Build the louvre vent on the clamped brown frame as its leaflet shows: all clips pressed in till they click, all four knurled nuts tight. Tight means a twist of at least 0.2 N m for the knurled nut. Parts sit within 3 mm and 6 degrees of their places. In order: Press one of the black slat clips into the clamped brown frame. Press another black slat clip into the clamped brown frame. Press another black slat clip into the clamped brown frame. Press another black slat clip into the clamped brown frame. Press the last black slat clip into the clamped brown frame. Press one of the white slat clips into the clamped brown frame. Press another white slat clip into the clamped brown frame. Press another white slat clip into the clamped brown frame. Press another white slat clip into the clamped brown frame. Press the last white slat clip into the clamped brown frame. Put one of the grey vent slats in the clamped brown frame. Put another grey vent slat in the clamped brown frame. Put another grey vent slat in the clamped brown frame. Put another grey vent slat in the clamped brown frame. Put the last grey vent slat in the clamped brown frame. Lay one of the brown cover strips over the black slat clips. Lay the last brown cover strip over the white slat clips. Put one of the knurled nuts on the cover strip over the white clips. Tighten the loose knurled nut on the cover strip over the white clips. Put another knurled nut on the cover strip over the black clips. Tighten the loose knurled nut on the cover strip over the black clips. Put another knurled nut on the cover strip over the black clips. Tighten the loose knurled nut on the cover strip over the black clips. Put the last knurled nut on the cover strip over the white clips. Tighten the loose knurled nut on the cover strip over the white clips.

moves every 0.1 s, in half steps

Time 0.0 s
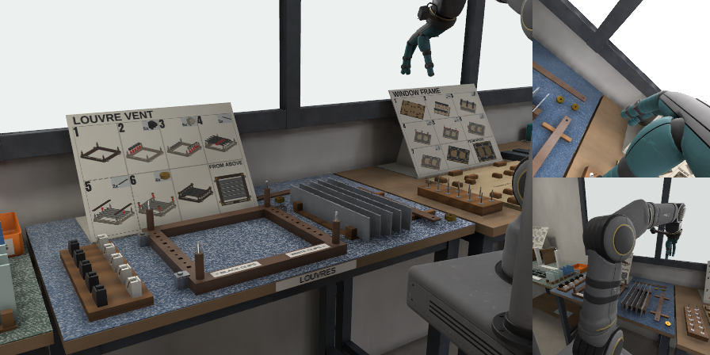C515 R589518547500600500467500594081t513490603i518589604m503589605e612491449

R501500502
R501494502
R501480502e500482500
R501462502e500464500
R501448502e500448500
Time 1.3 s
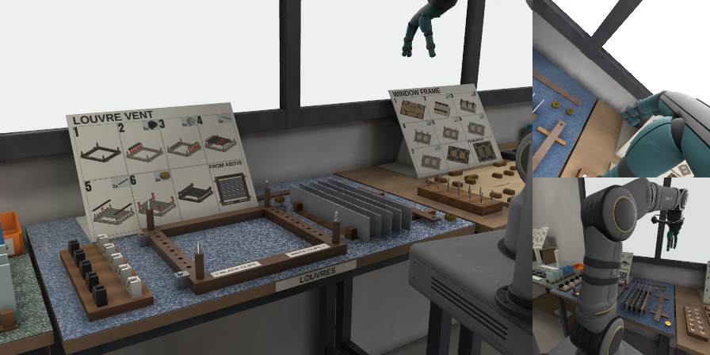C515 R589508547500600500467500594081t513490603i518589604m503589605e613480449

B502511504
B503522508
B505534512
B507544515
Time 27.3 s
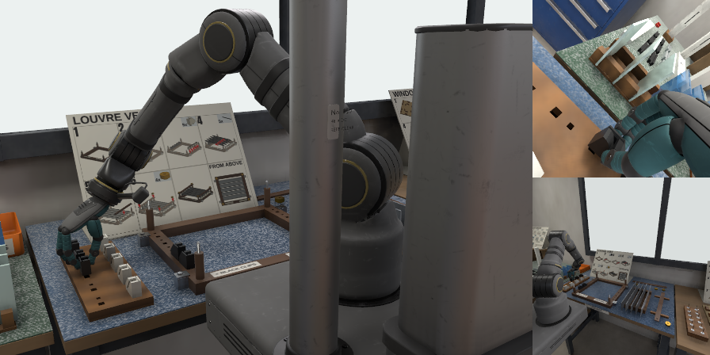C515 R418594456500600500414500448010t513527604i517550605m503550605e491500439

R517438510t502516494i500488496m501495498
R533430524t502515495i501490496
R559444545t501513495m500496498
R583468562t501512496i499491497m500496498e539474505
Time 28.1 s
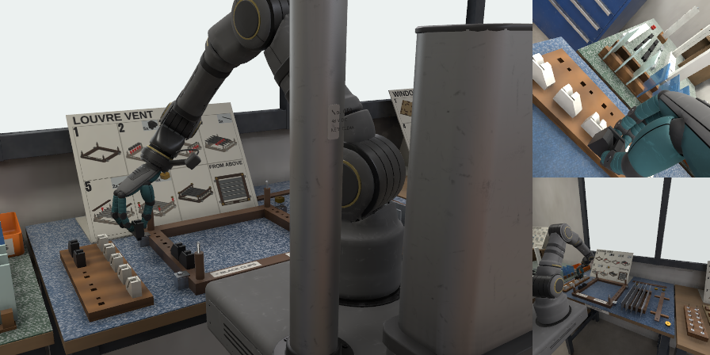C515 R441584473500600500414500448011t513527604i518550605m504551605e502492440

R588514566t502517494
R569528552
R543536531t502516494
R523536516
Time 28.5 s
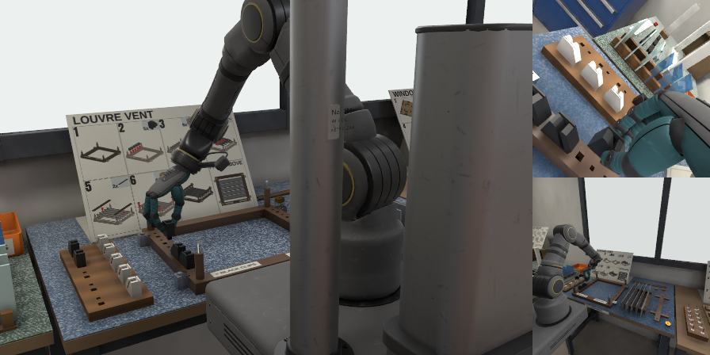C515 R451588481500600500414500448011t513527604i518550605m504551605e505493444

R508526504
hold
hold
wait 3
R501504502
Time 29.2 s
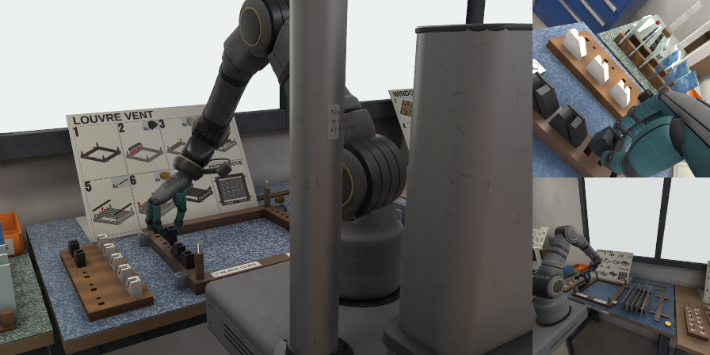C515 R452590481500600500414500448011t513527604i518550605m504551605e504494446

R499510503
R499516503
R499520503497500499500
R501522502
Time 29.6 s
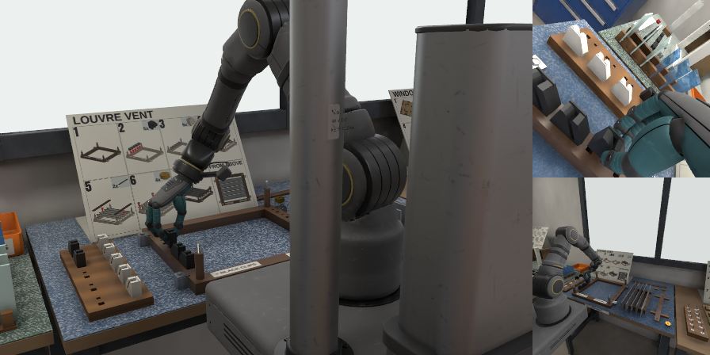C515 R451593481500600500414500448011t513527604i518550605m504551605e504495447

R501522502
R500520500
R500522500
R500506500
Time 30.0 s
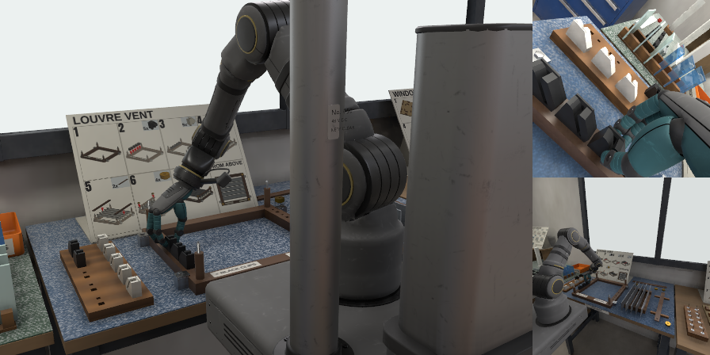C515 R452596481500600499414500448011t513527604i519550605m504551605e503497448

R500496500
R500494500
hold
hold
hold
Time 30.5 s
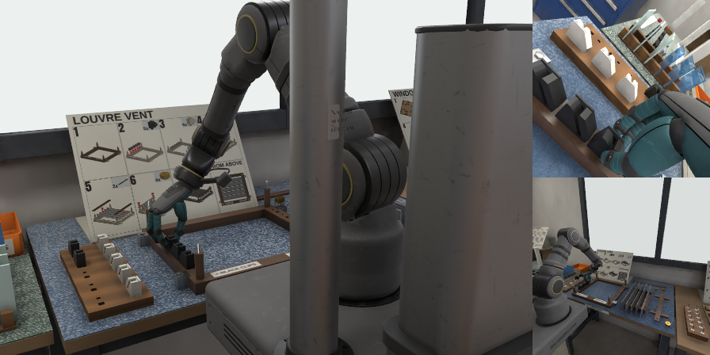C515 R451595481501600499414500448012t513526604i518550605m504551605e503497448

hold
R500498500t502512496i499492497m500496499
Rt501504499i499497499m500499500
Rt500499500i500501500m500501500
Rt500499500m500502500
Rt500499500i501502500m500502500
R501500502t500498500i500503500m500503500
Rt500495500i500506500m500506500
Rt500495500i500506500
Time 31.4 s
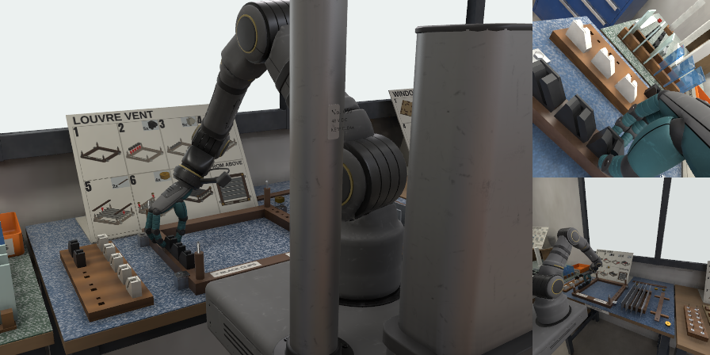C515 R451595481500600499414500448022t513521604i519555605m504556605e503497448

Rt500497500i499505500m500504500
hold
R501498502
R501488502e498494489
R500476500
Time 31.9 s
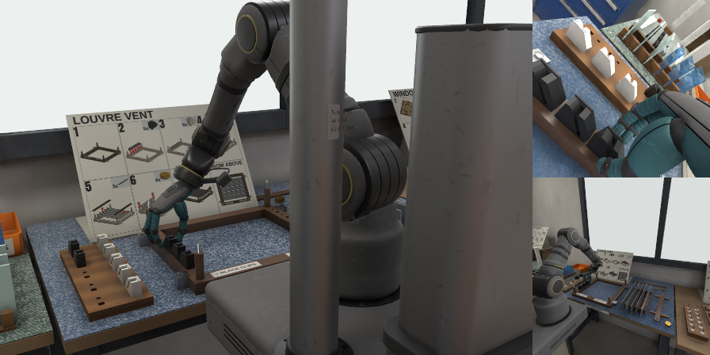C515 R451595481501600499414500448027t513519604i518559605m504559605e503497448

R492454496501500502500
R477440491
R446448484
R414468473
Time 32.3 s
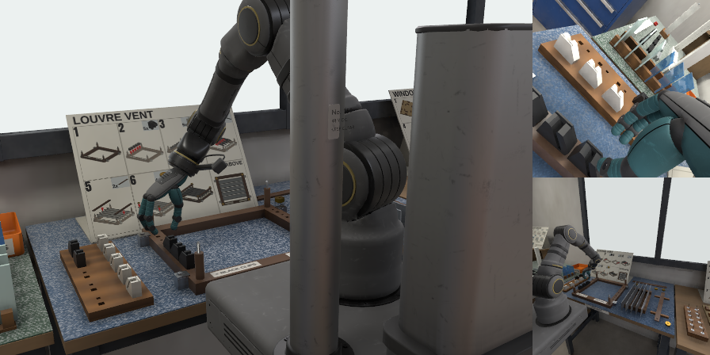C515 R448587480500600500414500448027t513519604i518559605m504559605e504494444

R392488465
R381498460
R378500459
R379500461
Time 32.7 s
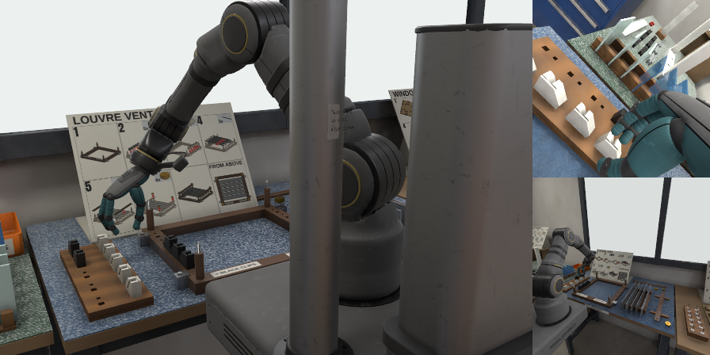C515 R430586474501600499414500448027t513519604i518559605m504559605e497498443

R388502463
R401506468e449542489
R431514477
R459520486501500502500
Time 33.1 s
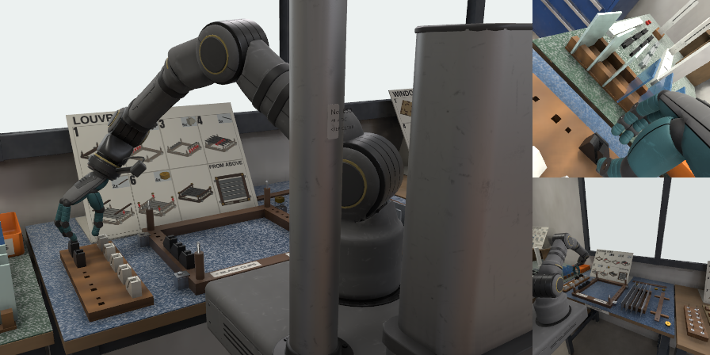C515 R413587468500600499414500448027t513519604i518559605m504559605e488505442

hold
hold
hold
R501500502
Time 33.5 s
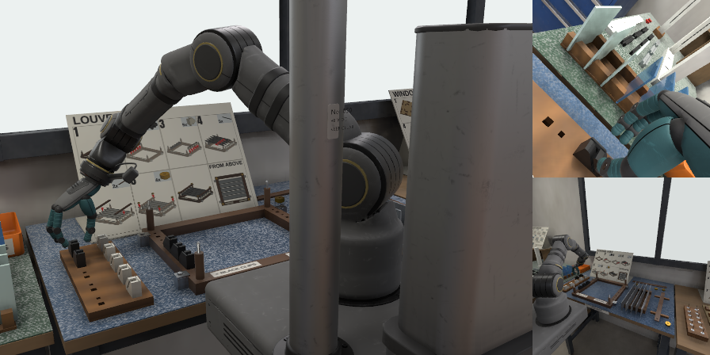C515 R410589468500600500414500448027t513519604i518559605m504559605e487506442

hold
hold
R501510502
R501520502
R501530502
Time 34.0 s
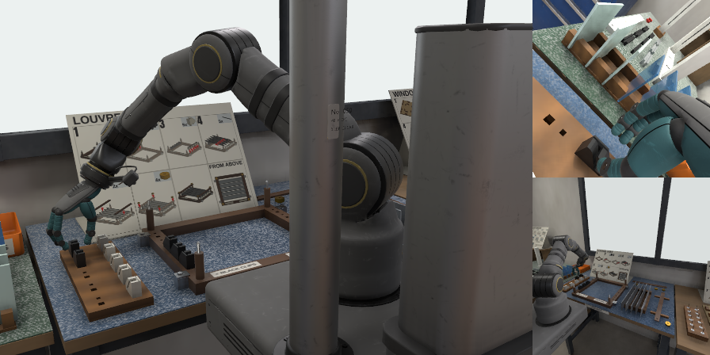C515 R410591468500600500414500448027t513519604i518559605m504559605e486507442

R502536503
R502534503
R501528502
hold
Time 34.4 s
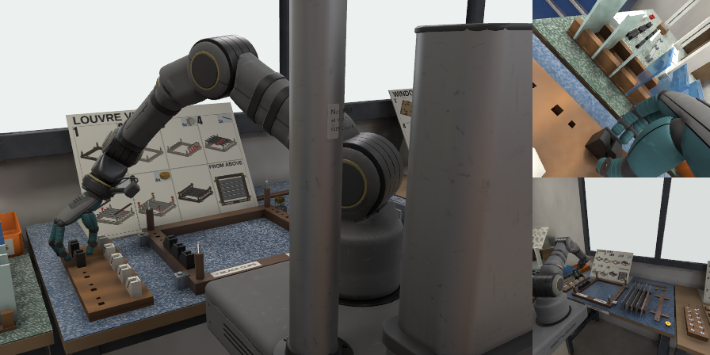C515 R410597468500600500414500448027t513519604i518559605m504559605e485510444

R502508499
hold
Rt500502500i500498500m500498500
Rt500505500i500496500m500495500
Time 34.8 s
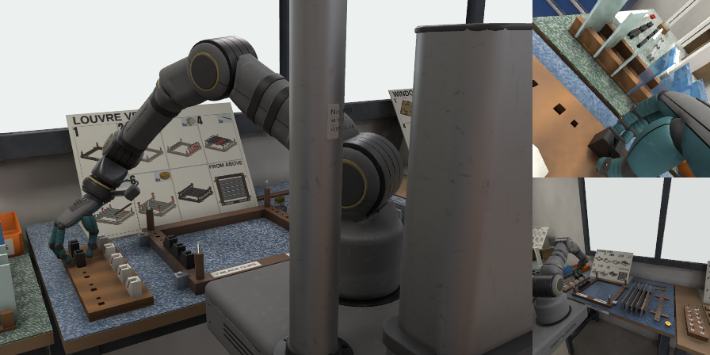C515 R411597468500600500414500448026t513520604i518559605m504558605e485510444

R501498502i500496500
Rt500504500i500496500m500495500
Rt500503500i500496500m500495500
Rt500503500i500496500
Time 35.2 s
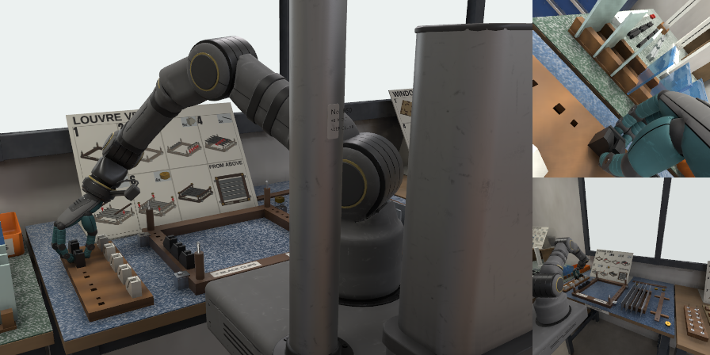C515 R410597468500600500414500448015t513525604i518553605m504552605e485510444

Rt500503500i500496500
Rt500505499i500497499m500498499
Rt501517494i500491496m500495497
Rt503525489i499485493m500492496
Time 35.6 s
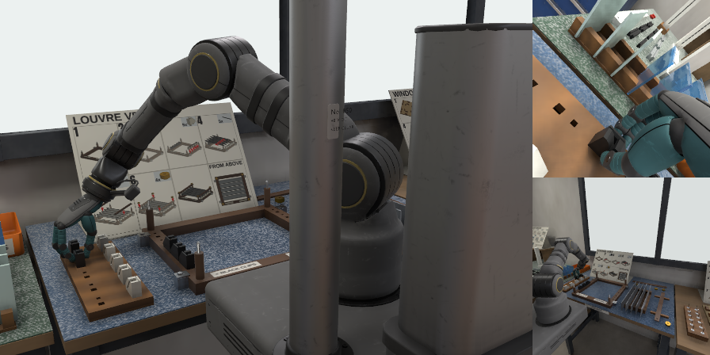C515 R410597468500600500414500448011t513527604i518551604m503551605e485510444

Rt502522491i499487495
R501492502i499487495m500492497
R500482500
R500466500t502520492m501492497
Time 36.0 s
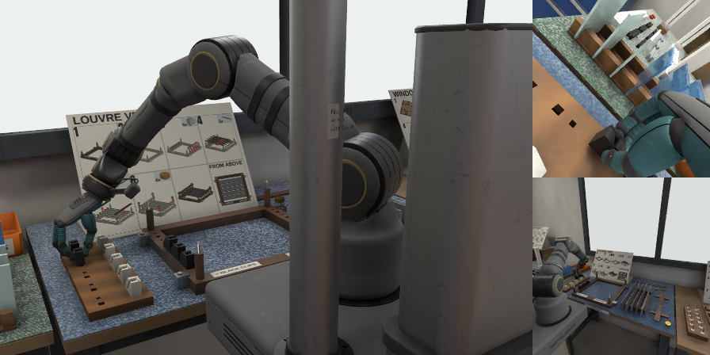C515 R411596468500600500414500448010t513528604i517551605m503551605e485510444

R503452501t502518493i500488496
R517438510t502517494i500489496m501493497
R535432522t501516494
R564446541t501514495i500490497m500494498
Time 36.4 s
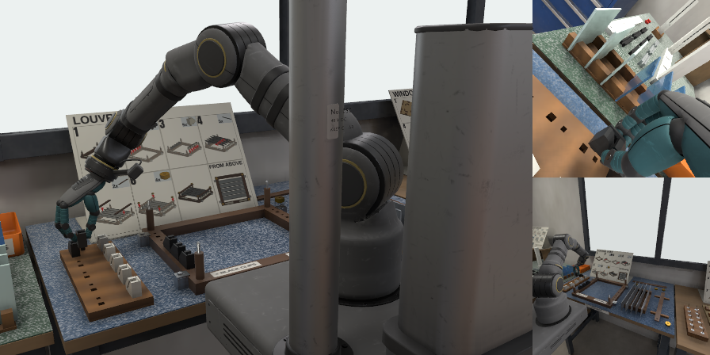C515 R413586470500600500414500448011t513528604i517551605m504550605e488505442

R589468556i500491497
R605488566t501513496e542472515
R610496570
R613498571t500512496i500492497m500495498
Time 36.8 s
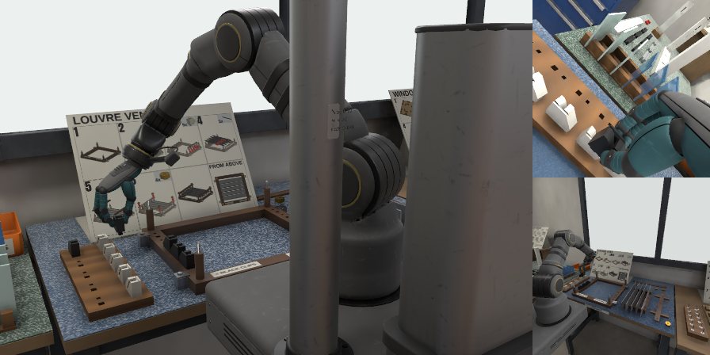C515 R430584480499600500414500448011t513527604i517551605m503550605e495500444

R609500569
R595514559
R572528546
R543536529
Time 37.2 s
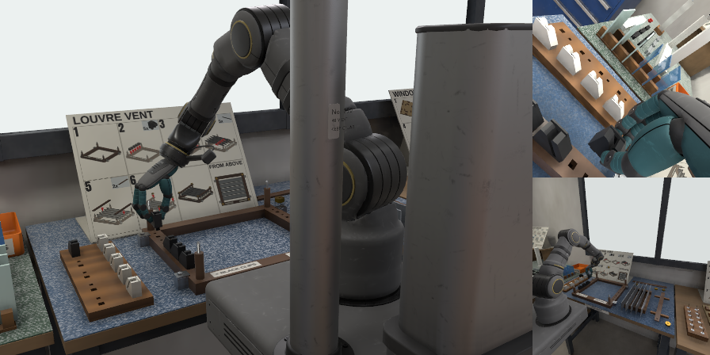C515 R443585489499600500414500448011t513527604i517551605m503550605e501499449

R522536514t501514495i500492497
R508526504
hold
Rt501515495i499491497m501494497
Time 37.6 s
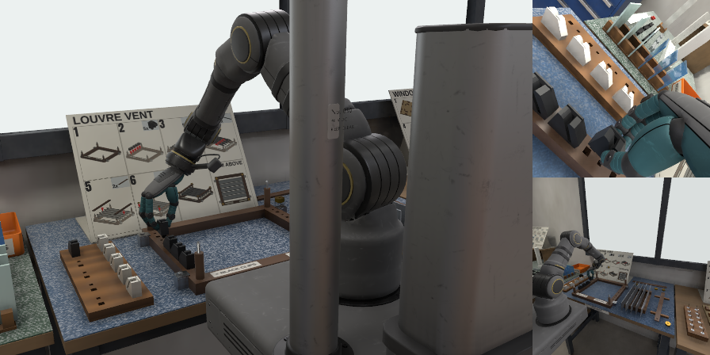C515 R446590491500600500414500448011t513527604i518551605m503550605e501501451

hold
hold
hold
R501504502500496500500
R501508502500492500500
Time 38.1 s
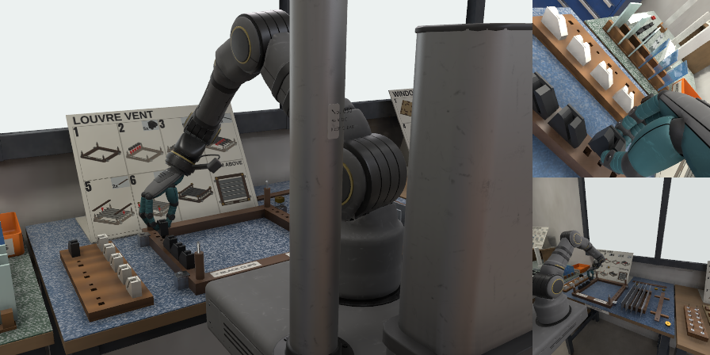C515 R446591490500600500415500448011t513527604i517551605m504550605e500501451

R504514502501490502500
R503518501499488503500
R503522501
R501524502
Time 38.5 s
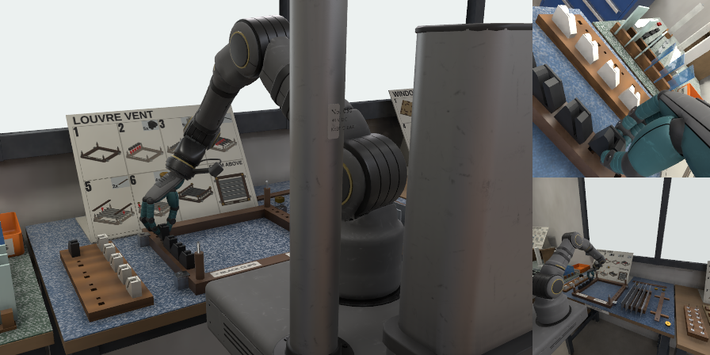C515 R446593491499600500418499443011t513527604i517551605m504550605e500503453

R501524502
R501518502
R501506502
R501496502
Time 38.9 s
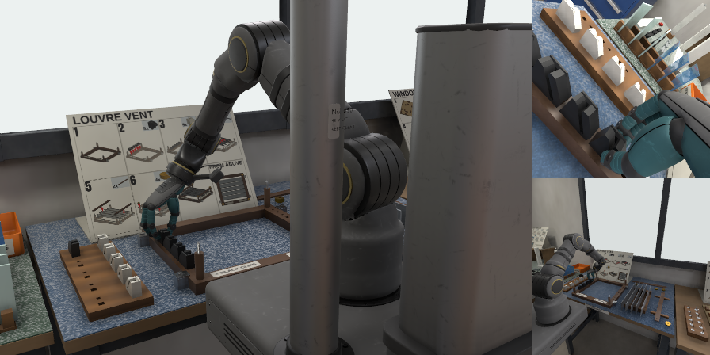C515 R446596491499600500418499442011t513527604i517551605m504550605e499504454

R501494502t500516494i500490496
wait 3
R500498500t500513496i500492498m500495498
Rt500504499i500497499m500498499
Rt500499500i500501500m500501500
Rt500499500i500501500m500501500
Rt500499500i500502500m500502500
Rt500498500i500502500m500503500
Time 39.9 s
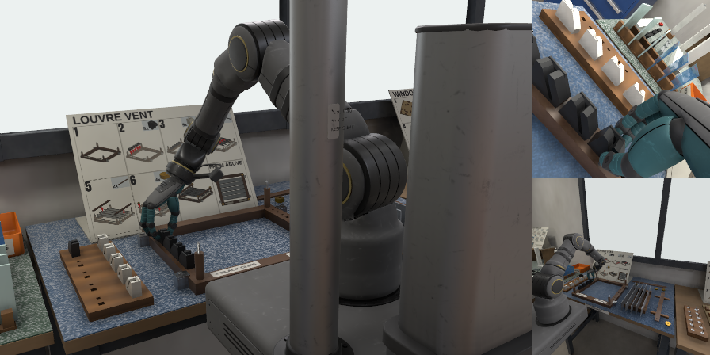C515 R446596491499600500418499442014t513525604i517553605m504552605e499504454

Rt500495500i500505500m500507500
Rt500495500
R503500501i500504500
hold
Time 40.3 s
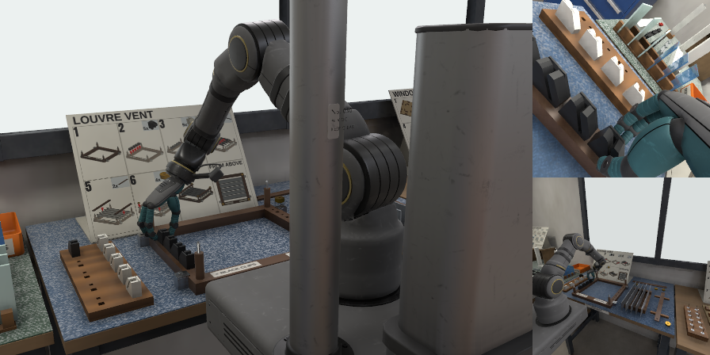C515 R446596491499600500418499442025t513520604i517558605m504558605e499504454

R503498501
R501488502500502500500
R498476501500504500500
R489454498501510497500
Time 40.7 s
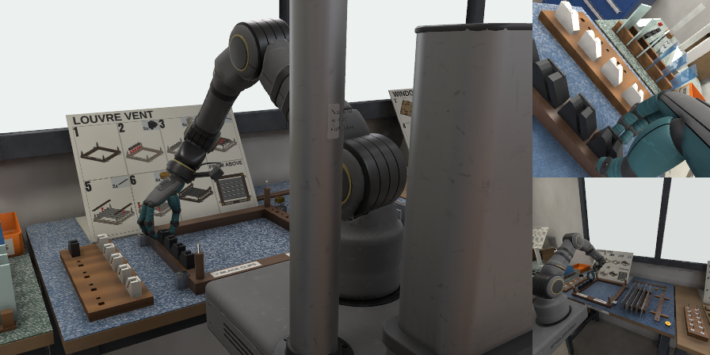C515 R446594491499600500418499443026t513520604i517559605m504559605e500503453

R474440494501514497500e498474468
R442448486
R412468477
R387488473
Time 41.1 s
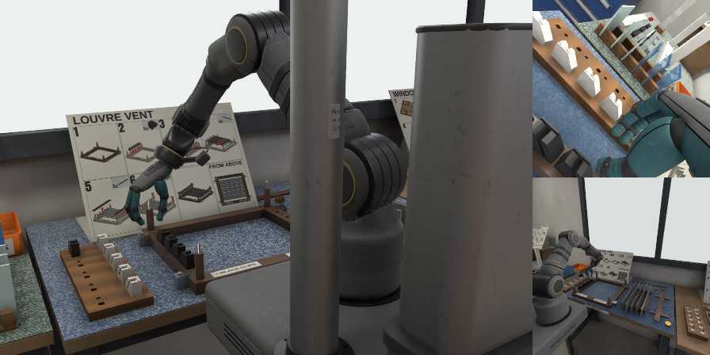C515 R438586489500600500415500448026t513520604i517559605m504559605e498501449

R378498469
R374500467
R375500466
R382502469
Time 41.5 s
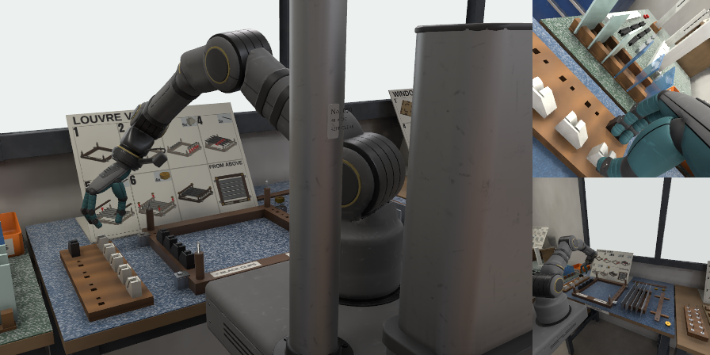C515 R418586484501600500415501448026t513520604i517559605m504559605e489509449

R397506473
R427514482
R457520490
R483516497
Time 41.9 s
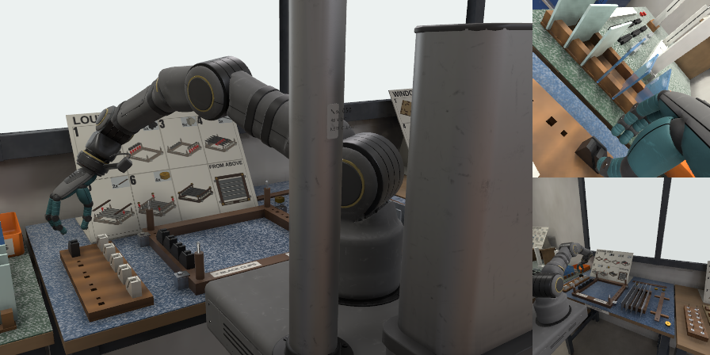C515 R404588480501600500414501448026t513520604i517559605m504559605e483519449

hold
hold
hold
hold
R501508502
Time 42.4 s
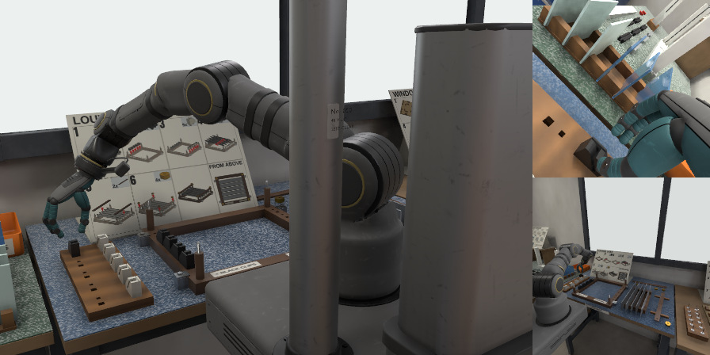C515 R403589480500600500414500448026t513520604i517559605m504559605e482520449

R501520502
R501532502
R502536503
R502532503
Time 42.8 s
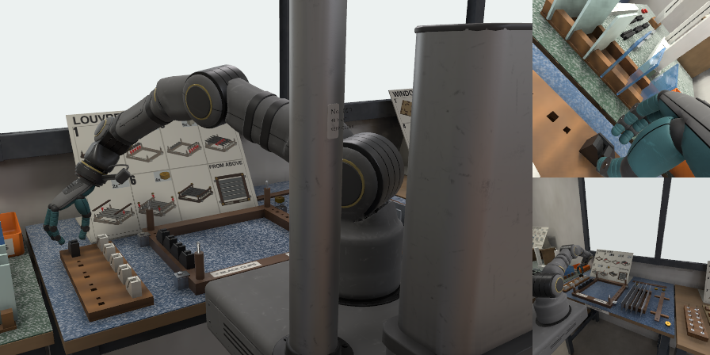C515 R403593480500600500414500448026t513520604i517559605m504559605e482522449

R502528503
hold
hold
R502502499
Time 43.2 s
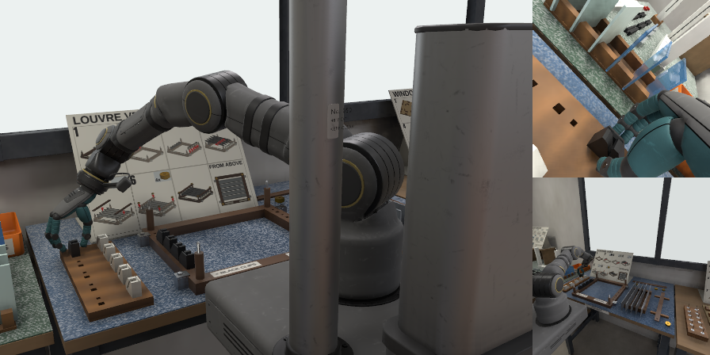C515 R403597480500600500414500448026t513520604i517559605m504559605e481524450

Rt500502500i500498500m500497500
Rt500505500i500496500m500495500
Rm500495500
Rt500504500i500496500m500495500
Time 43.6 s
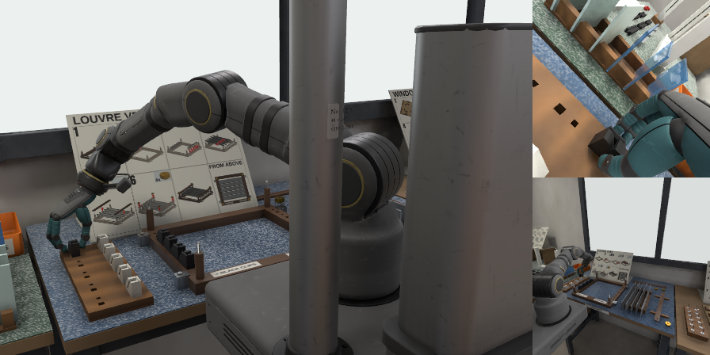C515 R403597480500600500414500448019t513523604i517556605m504555605e481523450

Rt500503500i500496500m500495500
Rt500503500i500496500
Rt500499500i500498500m500499500
Rt501511497i500494498m500497498
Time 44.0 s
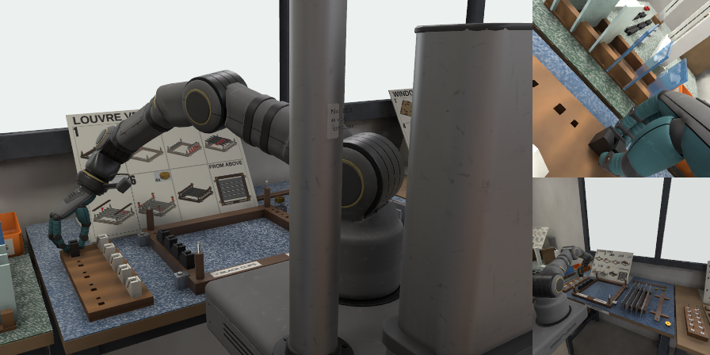C515 R403597480500600500414500448014t513525604i517552605m504551606e481523450

Rt502522491i500488495m500493496
Rt502526489i500486494m500492496
R501496502t502523490
R501490502t502522491i499486494m500491496
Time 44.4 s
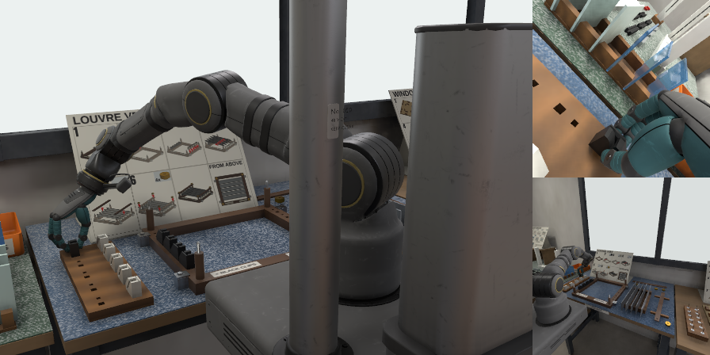C515 R403597480500600500414500448010t513528604i519551605m503551605e481523450

R501482502t502521491
R503468501t502520492i498487495m500492497
R504454502t501519493i499489496e502480489
R517438508t501517493i499489496m501493497
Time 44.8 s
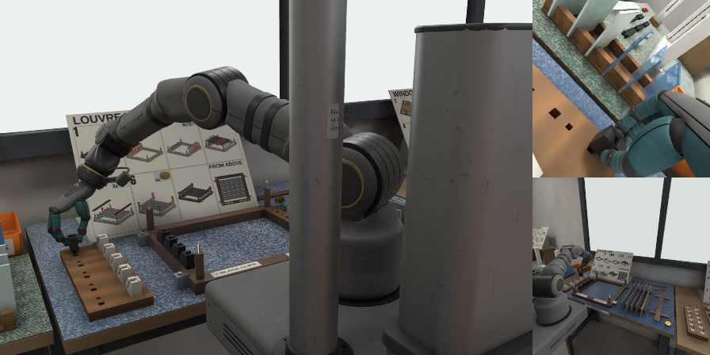C515 R403593480500600500414500448010t513528604i518551605m503550605e482521449

R534430518t501516494i499490496
R565444536t501515495m501494498
R591466549i500491497
R610486559
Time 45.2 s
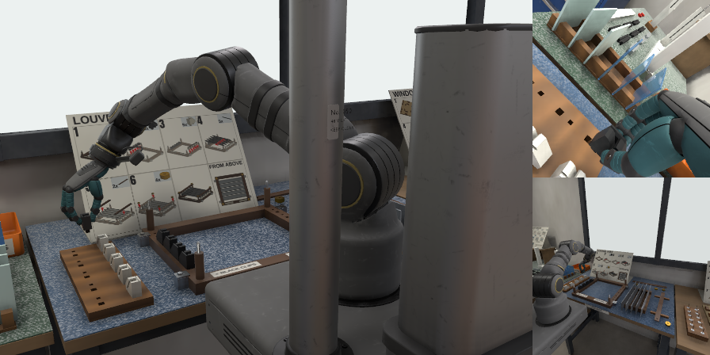C515 R410584484500600500414500448011t513527604i517551605m504551605e487513449

R616496561
R618498563t501514495
R614502561
R598514552e530490519
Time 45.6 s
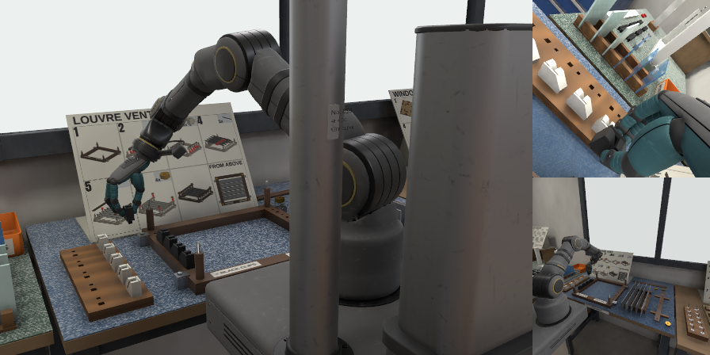C515 R428584494500600500414500448011t513527604i518551605m504551605e495507453

R576528540
R546536525
R523536513
R509526503
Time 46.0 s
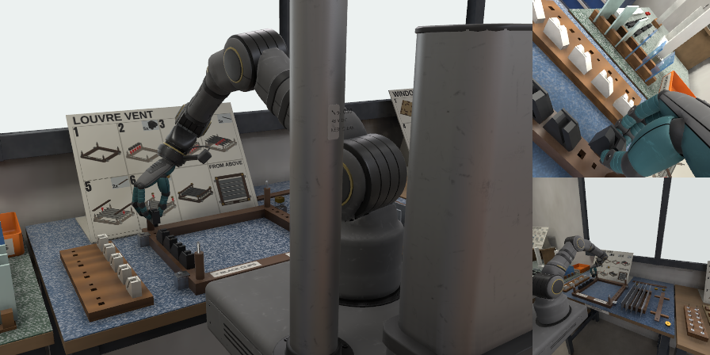C515 R440589500500600500414500448011t513527604i518551605m504551605e497508456

R503512501
hold
hold
R501506502500498500500
R501512502499496503500
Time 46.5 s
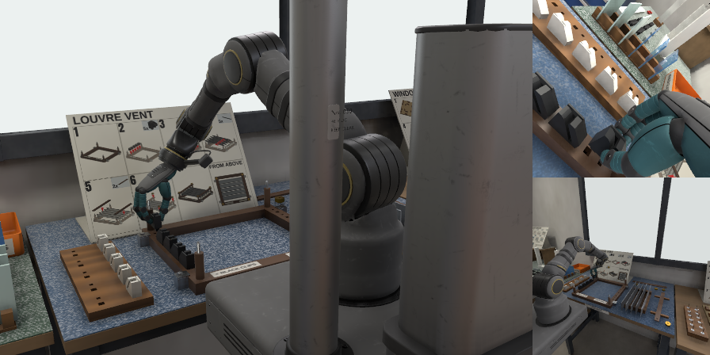C515 R440590500500600500415500448011t513527604i518551605m504551605e497509456

R503518501499494503500
R503520501501494504500
R503522501499494503500
R503522501
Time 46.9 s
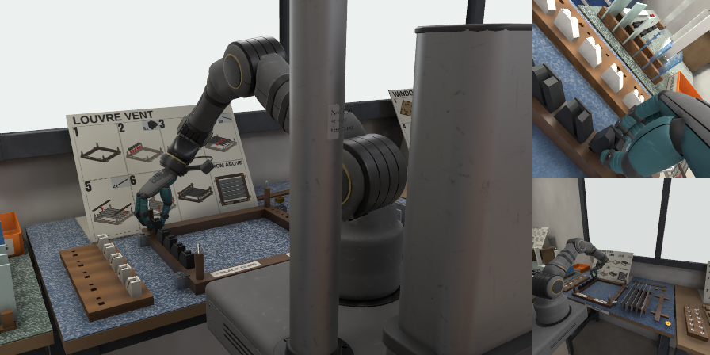C515 R441594500498600500416499445011t513527604i518551605m504551605e497511458

R502522499
R500518500
R501506502
R501496502
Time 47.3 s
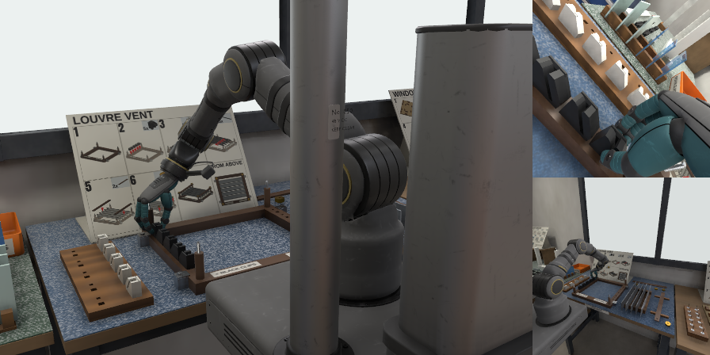C515 R441596500498600500417498445011t513527604i518551605m504550605e496512459

Rt501516495i499490497m500493497
Rt501516494i499490496
hold
Rt501515495
Ri500491497
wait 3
R502500499t500508498i499495499m500497499
Rt500500499i499500500m500499500
Rt500499500i500501500m500501500
R501500502t500499500i501502500m500502500
Rt500498500i501502500m500502500
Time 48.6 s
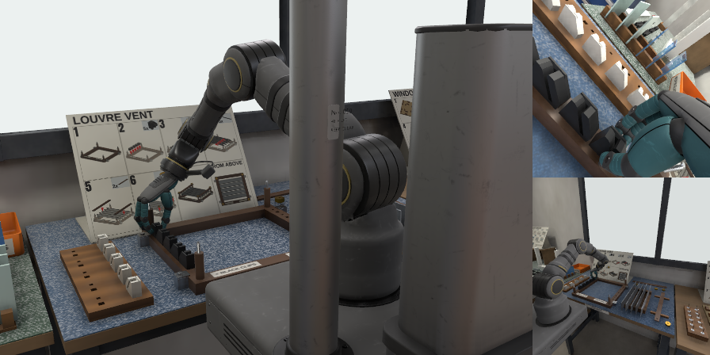C515 R441596500498600500417498444015t513525604i518553605m503552606e497512458

Rt500498500i500503500m500503500
Rt500495500i500505500m500506500
hold
Ri500503500
